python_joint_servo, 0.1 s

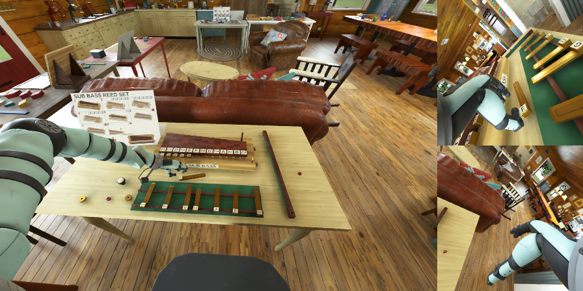R joints 103 100 -70 99 -130 108 -165, 451 -454 1309, 0 0 -100, 88 -48 0, 81, tips 13 -10 103, 18 89 104, 3 90 105. L joints 82 51 -130 78 28 37 32, 486 207 843, 7 -21 -98, -30 93 -22, 17, tips 14 -18 90, 14 -58 92, 5 -37 62. Torso joints 319. Base. Camera 104 4 1449, 69 4 -73, 6 -100 0
right.servo_j([1.793, 1.751, -1.222, 1.726, -2.272, 1.888, -2.887])
right.gripper.move(0.081)
right.move_thumb(0.013, -0.010, 0.103)
right.move_index(0.018, 0.089, 0.104)
right.move_middle(0.003, 0.090, 0.105)
left.servo_j([1.433, 0.898, -2.274, 1.360, 0.495, 0.640, 0.559])
left.gripper.move(0.017)
left.move_thumb(0.014, -0.018, 0.090)
left.move_index(0.014, -0.058, 0.092)
left.move_middle(0.005, -0.037, 0.062)
torso.move(0.319)
base.move(0.000, 0.000, 0.000)

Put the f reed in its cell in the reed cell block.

left.servo_j([1.429, 0.889, -2.278, 1.349, 0.493, 0.643, 0.564])
left.gripper.move(0.015)
left.move_thumb(0.014, -0.020, 0.090)
left.move_index(0.014, -0.057, 0.091)
